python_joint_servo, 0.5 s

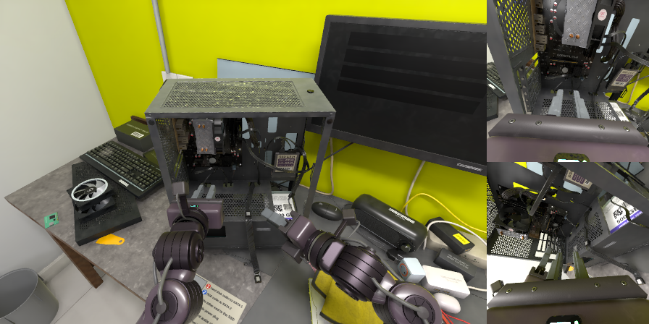R joints -11 7 1 130 -48 -32 93, 493 -62 245, 75 60 -26, 7 -46 -88, 20. L joints 2 11 -34 123 36 -44 -5, 567 91 258, 96 -8 -25, -7 -100 5, 19. Torso joints 708. Base. Head 0 38. Camera 140 -1 681, 79 0 -61, 0 -100 0
right.servo_j([-0.193, 0.119, 0.021, 2.276, -0.834, -0.559, 1.625])
right.gripper.move(0.020)
left.servo_j([0.028, 0.188, -0.597, 2.147, 0.634, -0.760, -0.089])
left.gripper.move(0.019)
torso.move(0.708)
base.move(0.000, 0.000, 0.000)
head.move(-0.001, 0.658)

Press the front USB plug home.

right.servo_j([-0.190, 0.119, 0.020, 2.273, -0.834, -0.560, 1.625])
left.servo_j([-0.151, 0.301, -0.555, 2.416, 0.534, -0.673, 0.051])
